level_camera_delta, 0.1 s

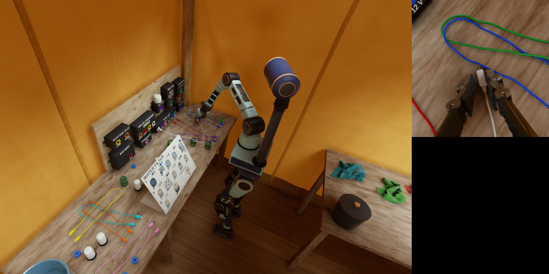R 40 1238 1627, -22 84 50, 91 -1 41, 21. Base. Camera 1271, 6 67 74, 100 -9 0

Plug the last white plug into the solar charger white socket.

R500506500500500500500 B500500500
